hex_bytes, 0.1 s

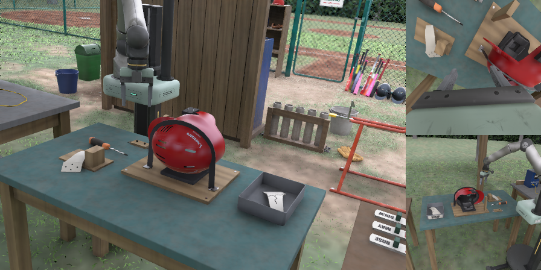R -201 397 1267, 2 100 -9, 99 -1 12, 78. Base. Camera 656, 3 37 93, 100 -8 0

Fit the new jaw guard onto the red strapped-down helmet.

7DE6B186B7EA85B80D4B6800800800
